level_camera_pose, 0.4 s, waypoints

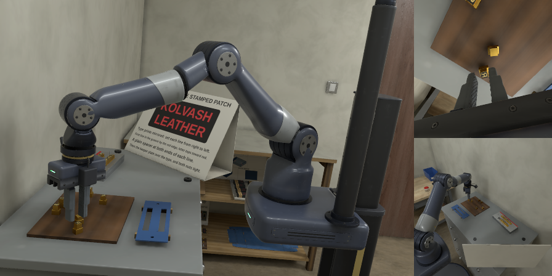R -243 375 740, 0 100 0, 60 0 80, 21. Base. Camera 1379, 3 23 97, 99 -11 0
R439594435500600500560500580021 B500500500

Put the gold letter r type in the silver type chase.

R439594436500600499559501581021 B500501500
